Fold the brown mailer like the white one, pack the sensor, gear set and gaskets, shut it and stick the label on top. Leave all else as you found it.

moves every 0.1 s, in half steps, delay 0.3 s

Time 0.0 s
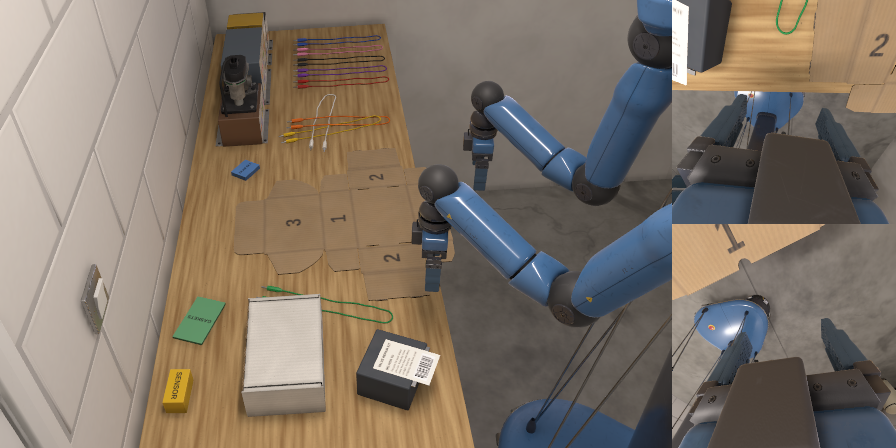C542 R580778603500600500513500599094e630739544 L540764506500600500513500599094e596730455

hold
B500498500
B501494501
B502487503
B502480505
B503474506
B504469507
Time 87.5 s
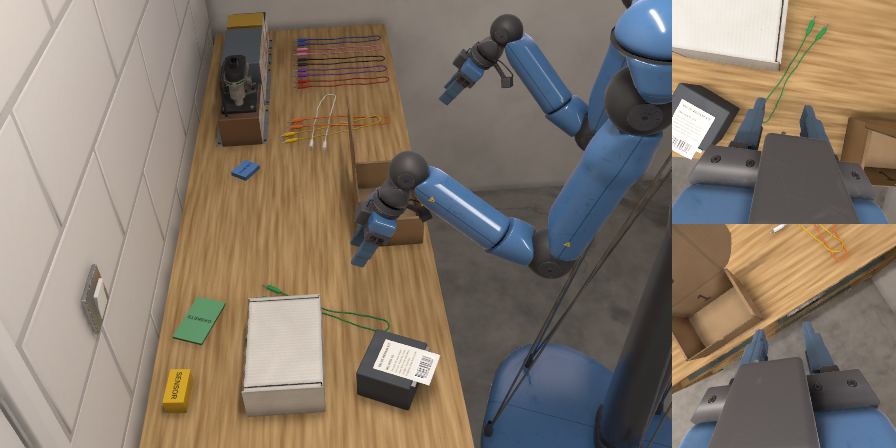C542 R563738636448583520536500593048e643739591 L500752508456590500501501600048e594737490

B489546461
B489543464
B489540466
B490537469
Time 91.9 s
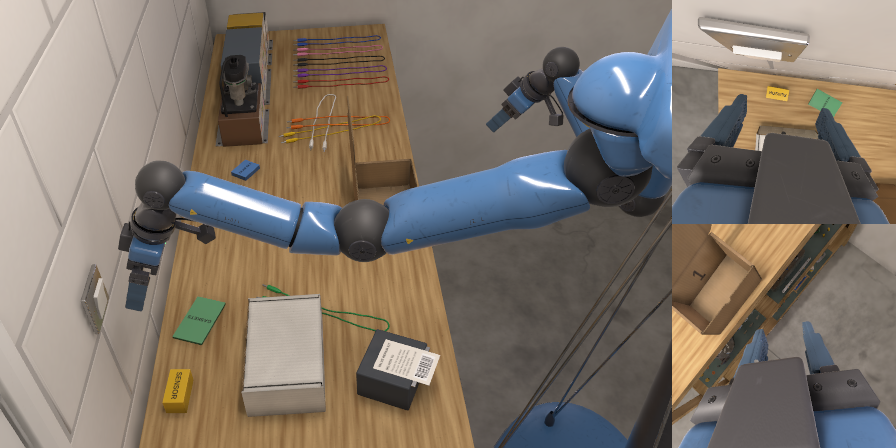C542 R588738605456583535562500578048e651739534 L407717459465594501502500600094e504682451

R500512500e500512500 L500512500e500512500
R500520500e499524502 L500522500e500522500
R500528500e499534502 L500530500e500532500
R500538500e500538500 L499538502e500538500
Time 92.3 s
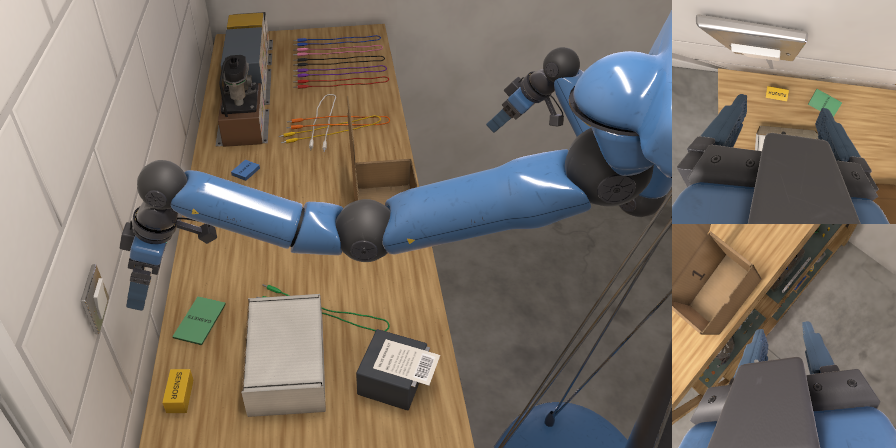C542 R588739605456583535562500578048e651739534 L407717459464593501502500600094e505683451

R500546500e502542497 L500546500e500542500
R500550500e503542495 L500548500e502544501
R500546500e502542497 L500546500e500544500
R501540498e500542500 L500542500e500542500
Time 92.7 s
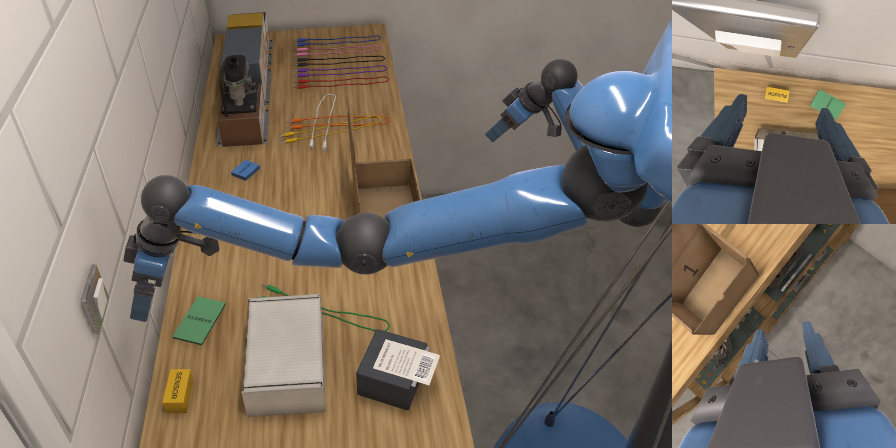C542 R588747605456583535563500578048e651746534 L407725459464593501502500600094e505689451

R501542498e501542498 L500542500e500542500
R500540500e500540500 L500538500e500542500
R500538500e499540502 L502538501e500540500
R502540501e500540500 L502540501e500540500
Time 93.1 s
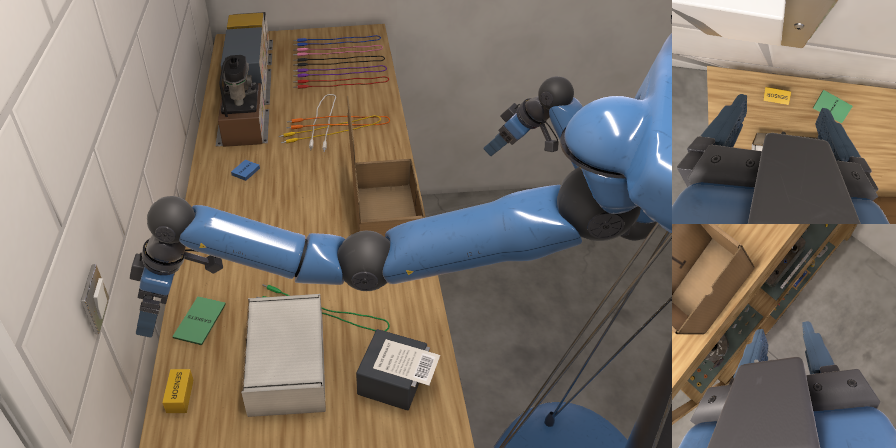C542 R588757605456583535562500578048e652756534 L407736459464593501502500600094e505699451

R502540501e500540500 L501540498e500540500
R500540500e500540500 L501540498e500540500
R500538500e499540502 L500536500e500538500
R500538500e500540500 L500538500e500540500
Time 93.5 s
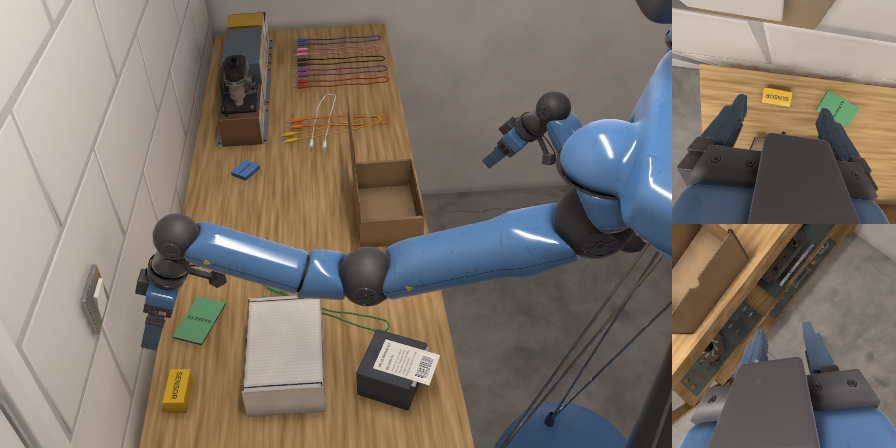C542 R588767605456583535562500578048e652765533 L407745459464593501502500600094e505708451

R500536500e499540502 L500536500e500538500
R501538498e500540500 L500538500e500540500
R501538498e500540500 L500538500e500540500
R500540500e500540500 L500540500e500540500
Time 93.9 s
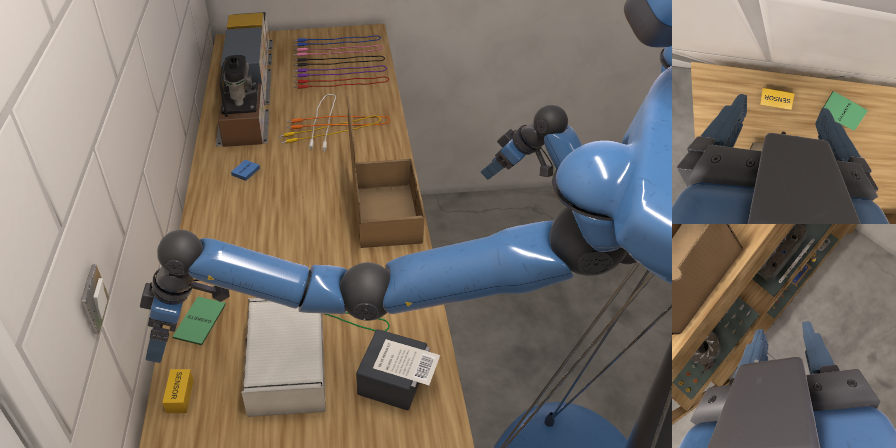C542 R588776605456583535562500578048e652774534 L407754459464593501502500600094e505717451

R500540500e500540500 L500540500e500540500
R500540500e500540500 L500540500e500540500
R500538500e500540500 L502538501e500540500
R500538500e499540502 L503536499e500540500
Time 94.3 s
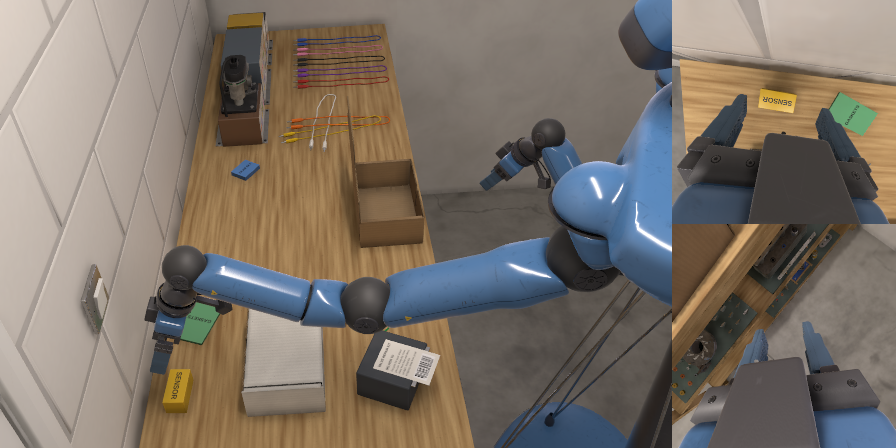C542 R588785605456583535562500578048e652783534 L407763459464593501502500600094e505726451

R502536501e499540502 L501536498e500540500
R502530501e497540505 L500530500e498536499
R500520500e494532506 L500520500e497526501
R500510500e498518503 L500510500e500514500
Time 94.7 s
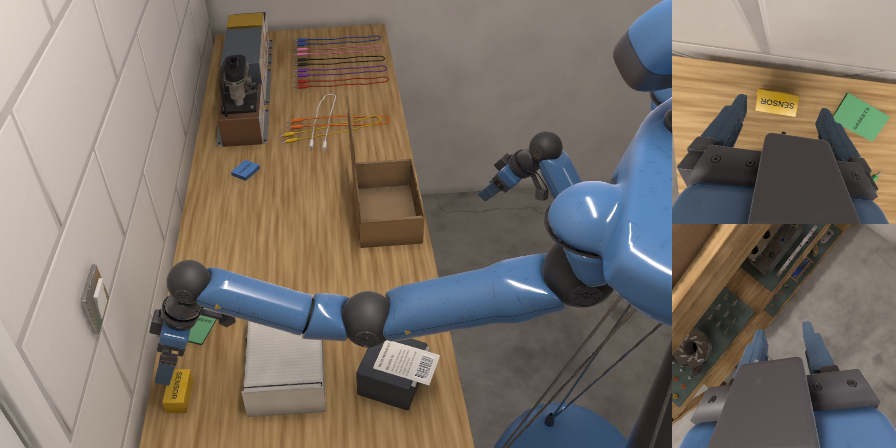C542 R588794605456583535562500578048e652792534 L407771459464593501502500600094e505735451

hold
hold
R501502498 L503528495
L502558492500502500500
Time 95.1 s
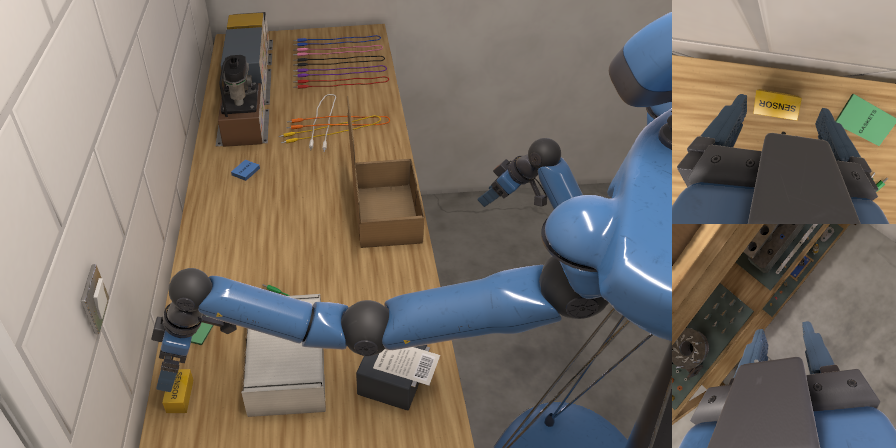C542 R588797605456583535563500578048e651798535 L407775459464593501502500600094e505741451

L500566493
L499558497
L500548500
L502536501
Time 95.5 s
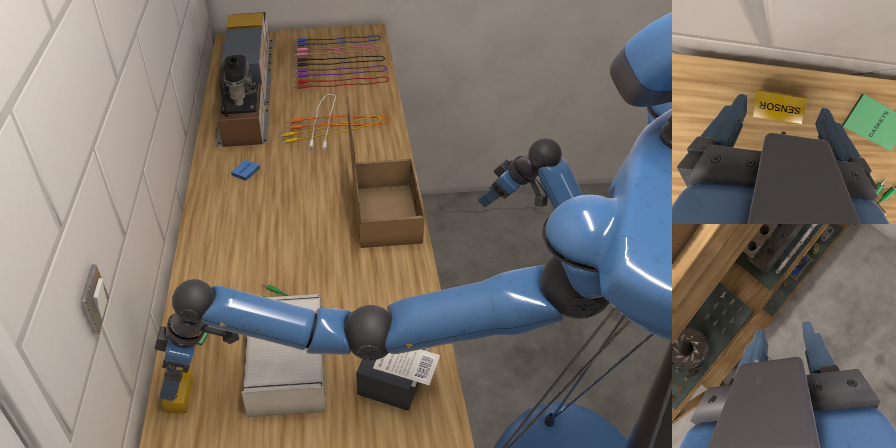C542 R588797605456583535562500578048e651798534 L407783458464593501503500600094e506744451

L500518500
L500506500
L501500498
L501500498500500500497
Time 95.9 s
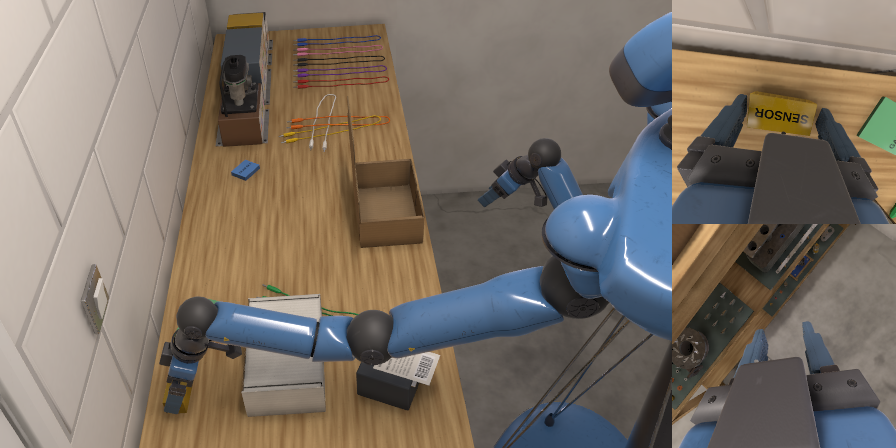C542 R588797605456583535562500578048e651798534 L407793458464593501503500600094e507747450

hold
hold
L500498500
L500498500500500500497
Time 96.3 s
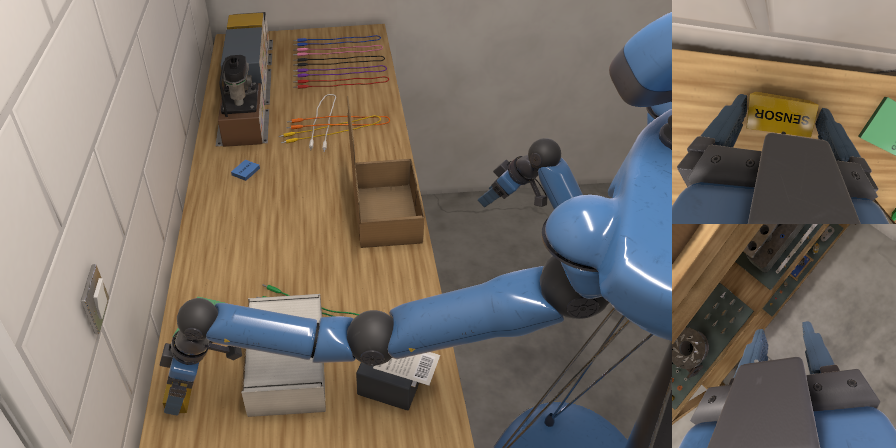C542 R588797605456583535562500578048e651798534 L407793458464593501503500600094e507747450

hold
L502500501500500500497
hold
L500500500500500500497
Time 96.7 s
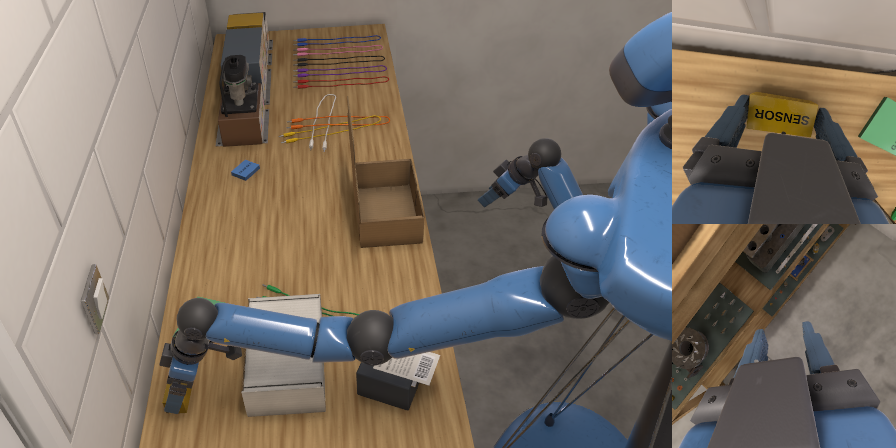C542 R588797605456583535562500578048e651798534 L407793458464593501503500600088e507747450

hold
L500498500500500500497
hold
L500500500500500500497
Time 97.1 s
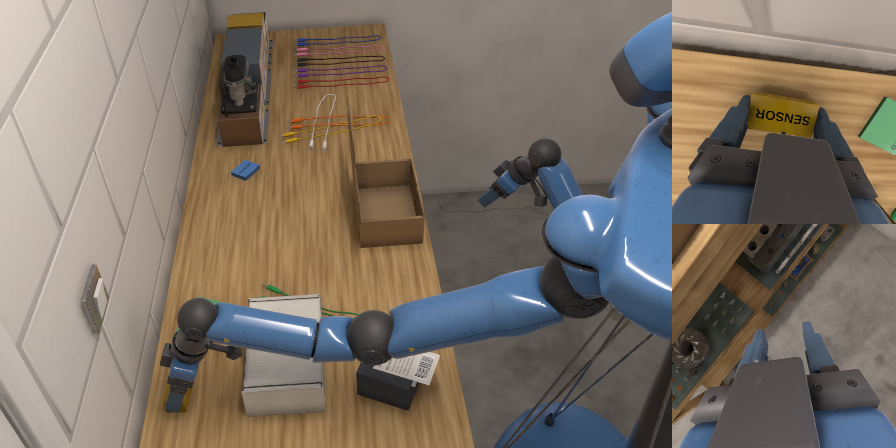C542 R588797605456583535562500578048e651798534 L407793458464593501503500600082e507747450

hold
L501496498
L501486498
L500476500
L500480500
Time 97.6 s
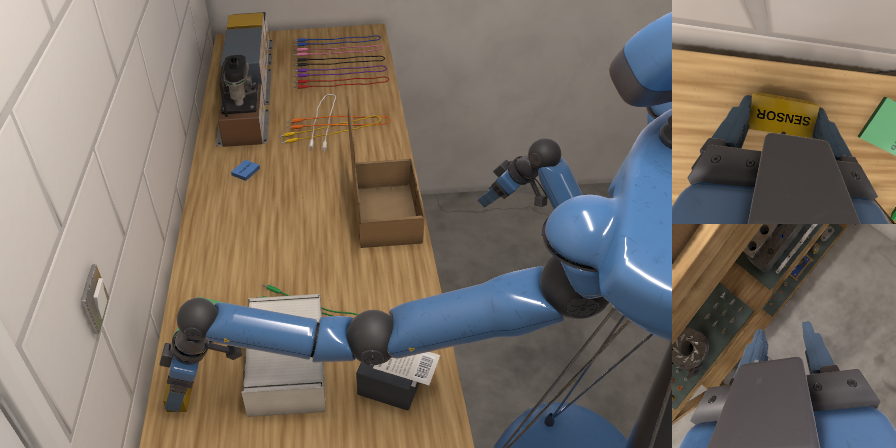C542 R588797605456583535562500578048e651798534 L407793458464593501503500600079e507747450

hold
hold
hold
hold
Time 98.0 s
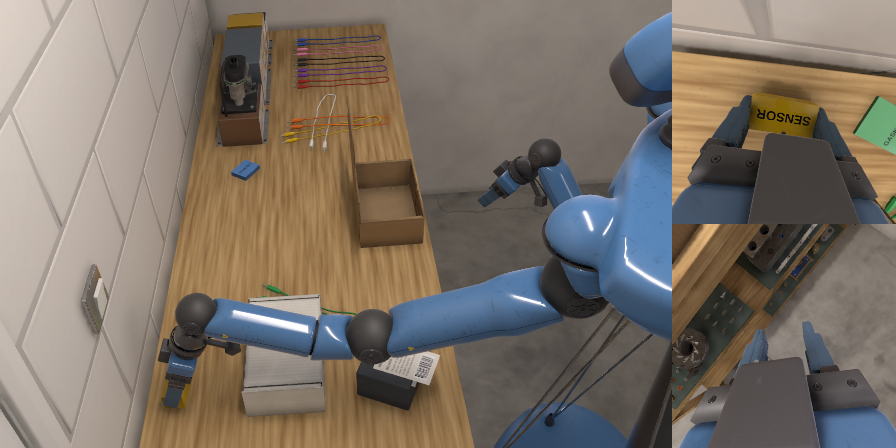C542 R588797605456583535562500578048e651798534 L407790458464593501503500600079e507746450

hold
L503498499
hold
L503498499
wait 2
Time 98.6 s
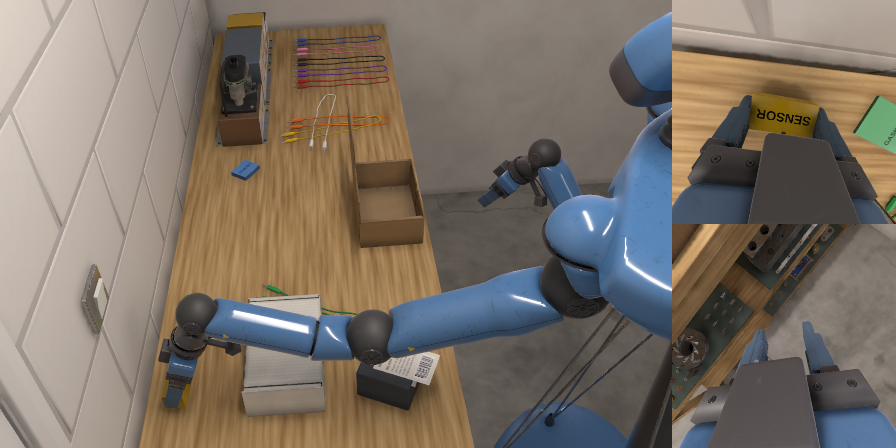C542 R588797605456583535562500578048e651798534 L407790458464593501503500600079e507747450

R500498500
R500492500e500492500 L500490500e499490502
R500480500e500480500 L500478500e499478502
R502466501e500466500 L500464500e500466500
R503454499e498460503 L502454501e500458500
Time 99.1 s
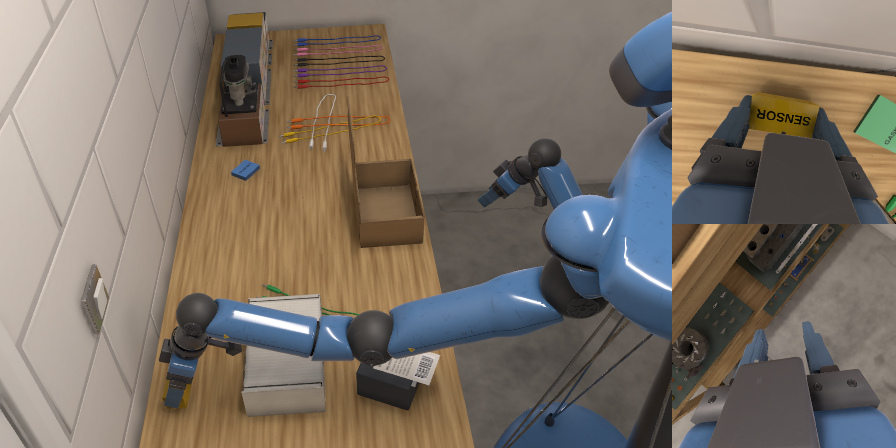C542 R588797605456583535562500578048e651798535 L407790458464593501503500600079e507747450

R501448498e497458505 L502446501e499456502
R500452500e497458505 L500450500e500458500
R500458500e499460502 L500458500e500458500
R500462500e501460498 L501462498e500460500
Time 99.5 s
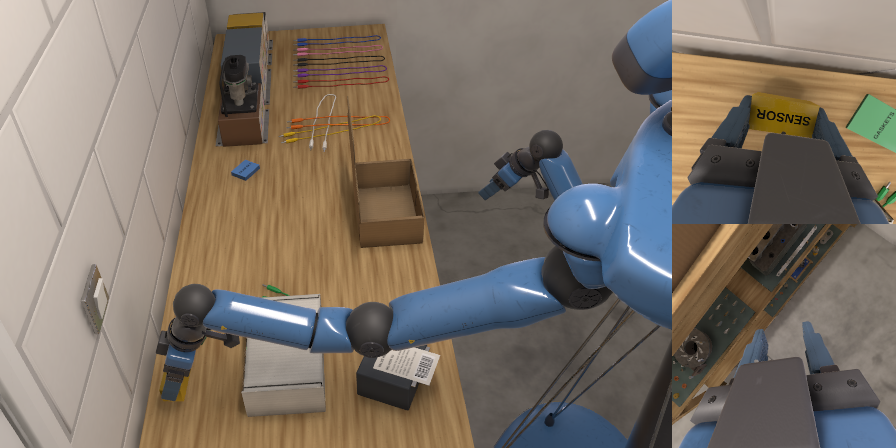C542 R588790605456583535562500578048e651792535 L407782458464593501503500600079e507740450

R500460500e500460500 L501458498e500460500
R500460500e500460500 L500460500e500460500
R500460500e501460498 L500460500e500460500
R502462501e501460498 L502460501e500460500
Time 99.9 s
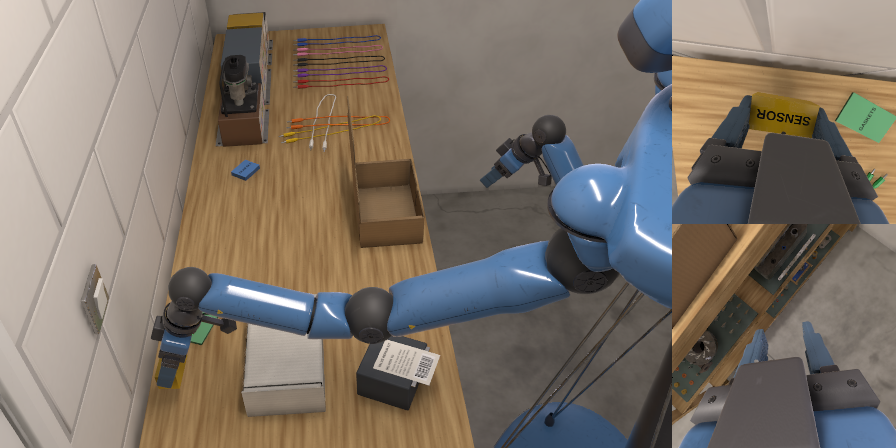C542 R588780605456583535562500578048e650782536 L407772458464593501503500600079e507731450

R502460501e501460498 L502460501e500460500
R500466500e503460495 L500466500e502462501
R500478500e507466492 L501476498e502468501
R501490498
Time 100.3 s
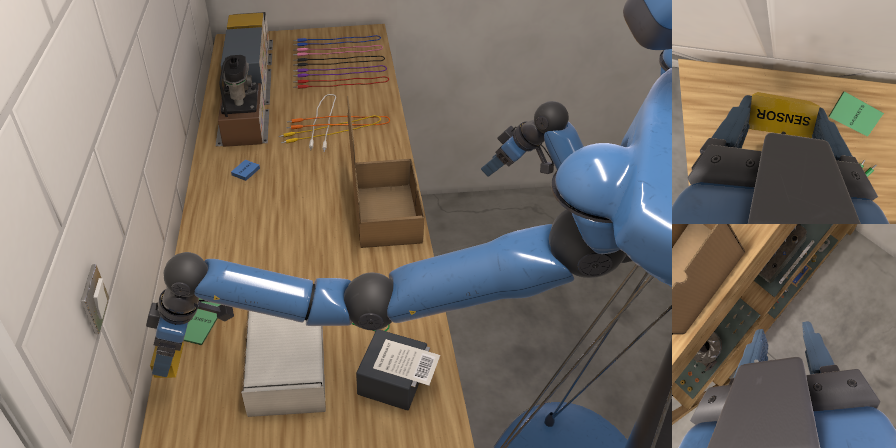C542 R588771605456583535562500578048e650773536 L407763458464593501503500600079e507722450

L500498500
hold
hold
hold
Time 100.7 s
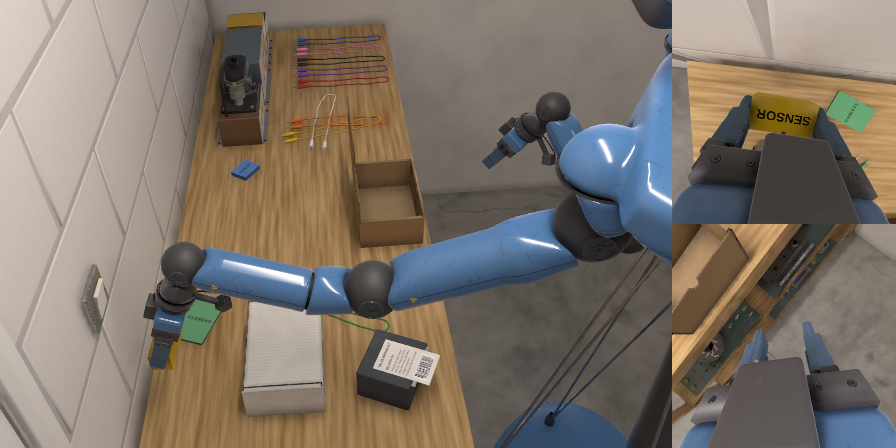C542 R588766605456583535562500578048e651767534 L407758458464593501503500600079e507715450

L528498516500500504500
L555500532501500510500
R502500501 L569504540501500510500
L577500547502498513500
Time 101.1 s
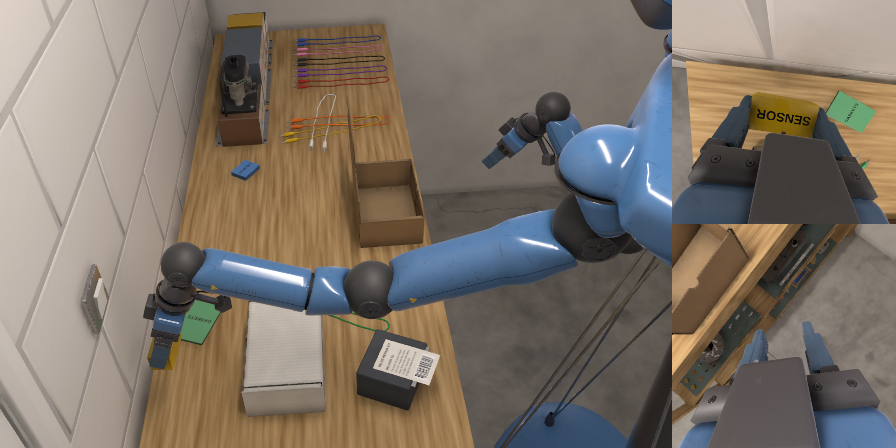C542 R588766605456583535562500578048e651767534 L407758458464593501503500600079e507715450

L587502553505498519500
L598504559506498522500
L605504563506500522500
L606502564508500518500
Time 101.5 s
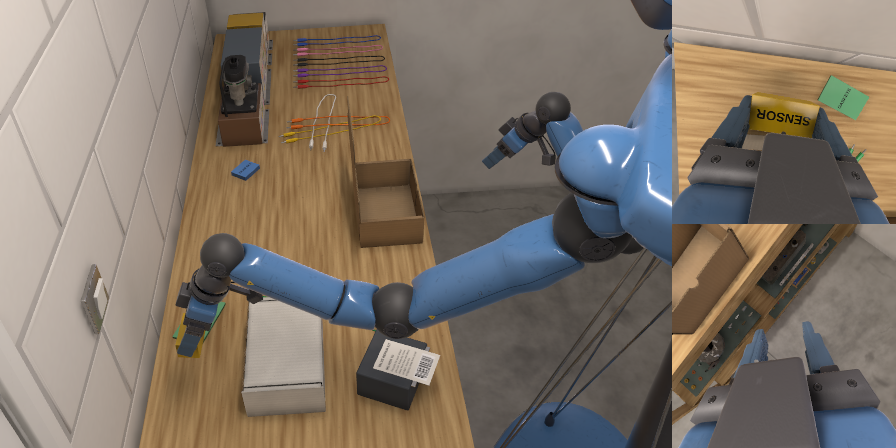C542 R588766605456583535563500578048e651767535 L421758466456590502502499600079e520735454

L608502565510498515500
L607504566511498513500
L609506567512500511500
L610506566510500506500
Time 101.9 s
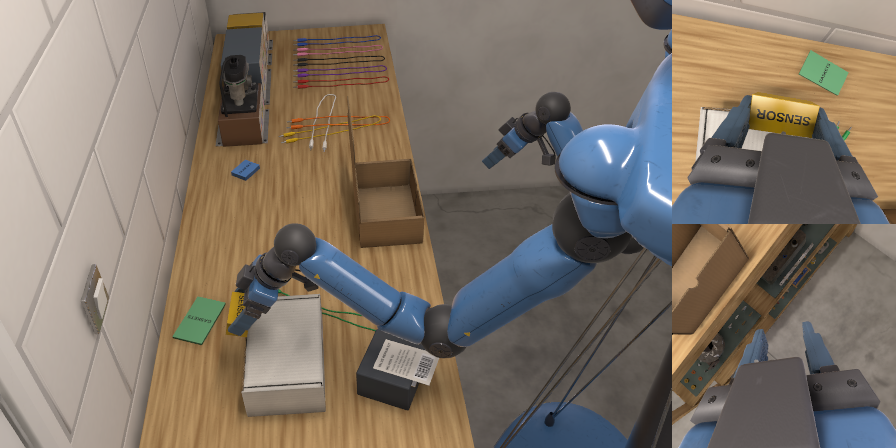C542 R588766605456583535563500578048e651767535 L443759480442582506502494600079e542753457

L613504565511500502500
L613506565512502500500
L613506565511502497500
L612506567508500493500
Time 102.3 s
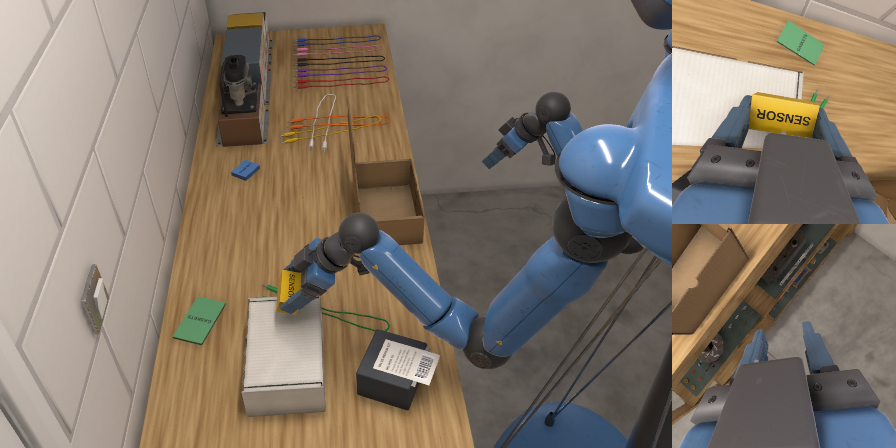C542 R588766605456583535563500578048e651767535 L468760494436576512502486599079e563762457

L610508570506500490500
L600508579505502487500
L589506590505502484500
L573504605498500483500
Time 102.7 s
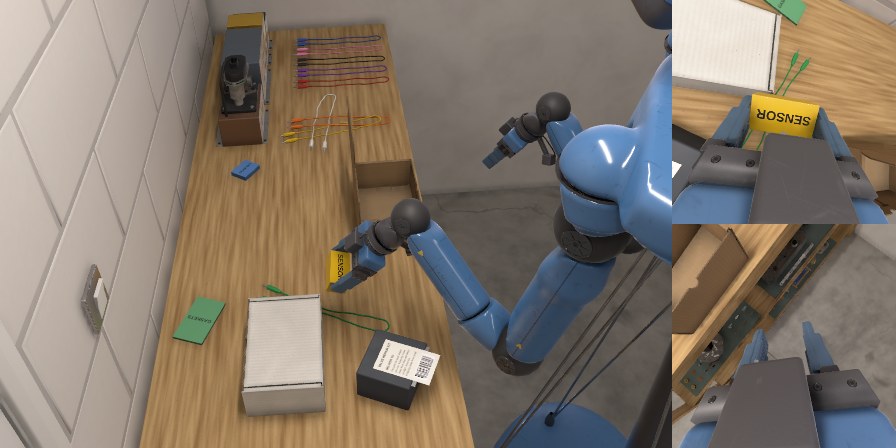C542 R588766605456583535563500578048e651767535 L492761508437576518502479598079e576766455

L553502616494500483500
L536498622492500482500
L524498622489500482500
L520498622484500484500
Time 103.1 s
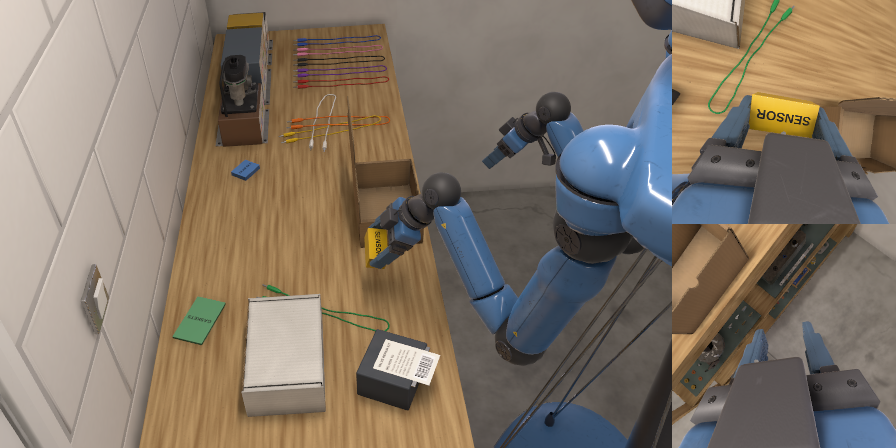C542 R588766605456583535563500578048e651767534 L512763528446582519500477597079e577764463

L518498621479500484500
L512506615480500486500
L505518604487500490500
L502524589491500492500
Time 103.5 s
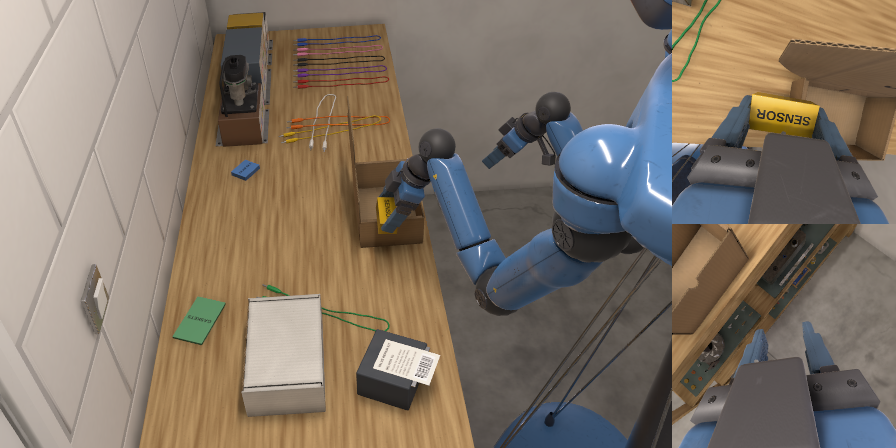C542 R588766605456583535563500578048e651767534 L518763555456589510496487599079e570754487

L500514553
hold
L502500501
hold
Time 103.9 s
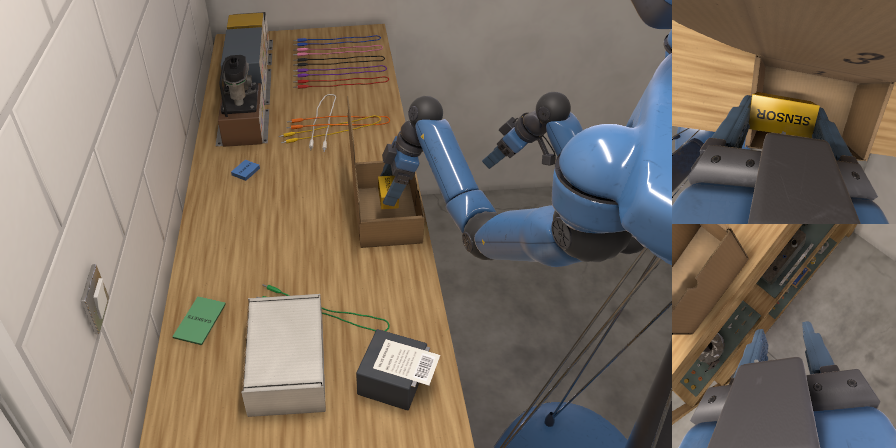C542 R588766606456583535563500578048e651767534 L520766578464593498495500600079e566737507

L500504500
L499528502
L497554501
L497564501
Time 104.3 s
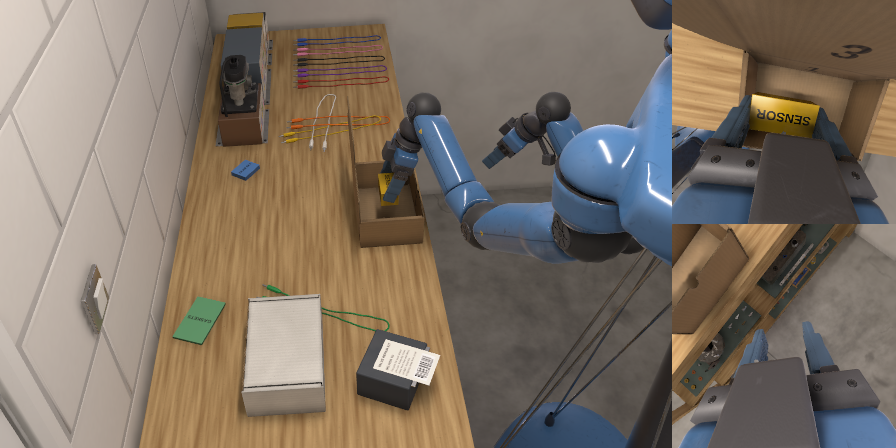C542 R588766605456583535562500578048e651767534 L520767580464593499495500600079e566735509

L497564501
L499564502
L500562500
L500550500
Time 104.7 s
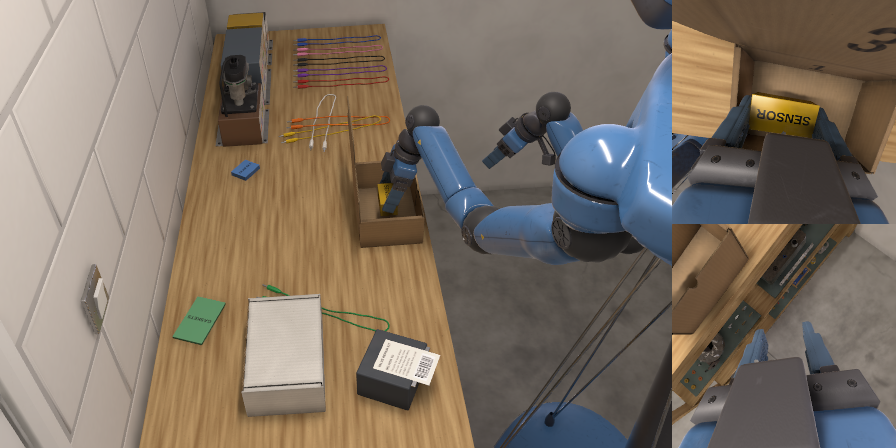C542 R588766605456583535562500578048e651767534 L519777581464593498495500600079e566737507

L500534500500500500509
L502516501
hold
hold
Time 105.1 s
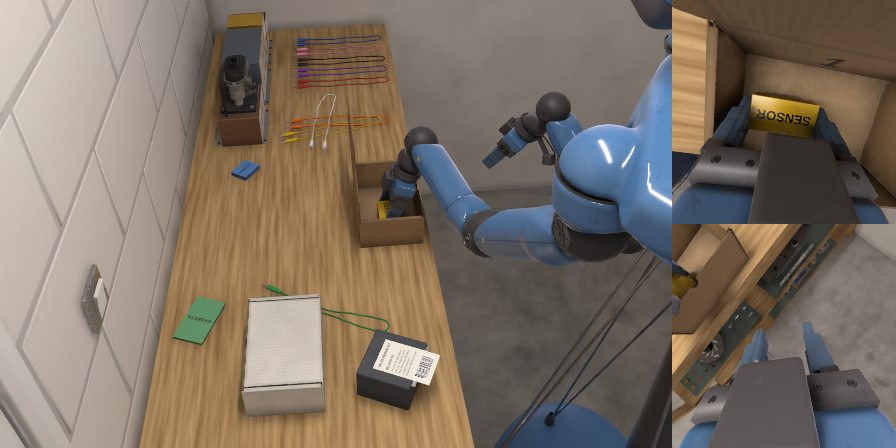C542 R588766605456583535562500578048e651767535 L519790581464593498495500600079e567738506

hold
hold
hold
hold
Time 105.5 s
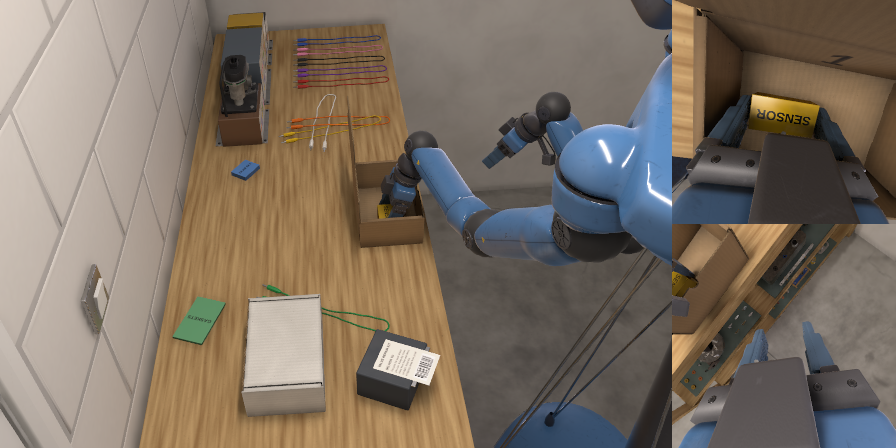C542 R588766605456583535562500578048e651767535 L519792581464593498495500600088e567738506

R513508549496504495500 L500454500
R526518598492508491500 L500408500
R531520615488508489500 L499392502
R533522616489510487500 L499398495499502502500
R532520613491510488500 L492422465501512503500
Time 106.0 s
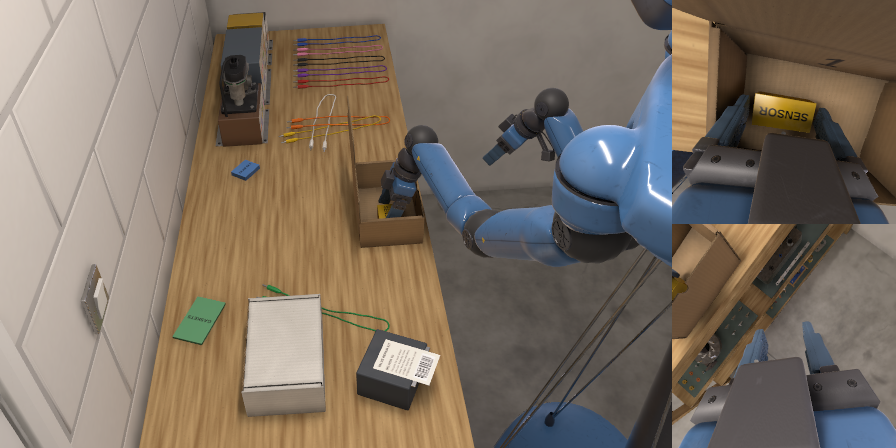C542 R590767613459585534564500577048e649766537 L519785581464593499495499600088e567738507

R532518613491508488500 L483450430500522504500
R533516611491510488500 L476478401499528506500
R529514602491510488500 L474498386500530507500
R519510564 L474506381501530505500
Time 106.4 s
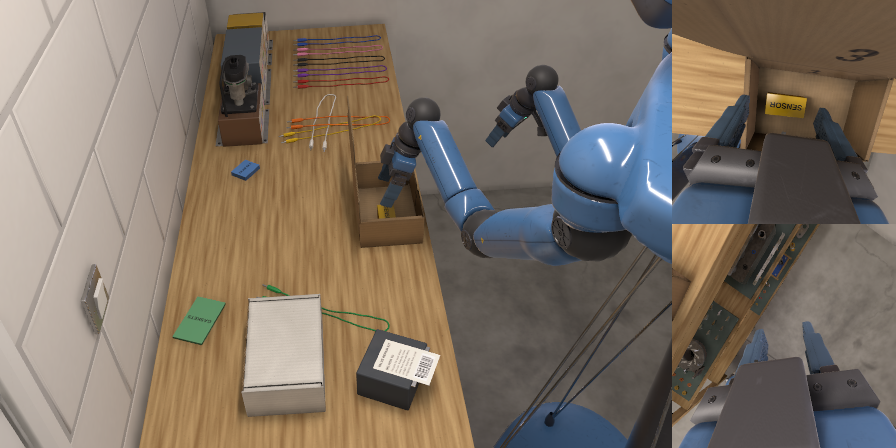C542 R597773638469591528569501572048e643762556 L518766576463593502502499600088e566738506

R506502522499502497500 L473506383500530507500
L474506381500530507500
L475506379500530507500
L476508382500530507500
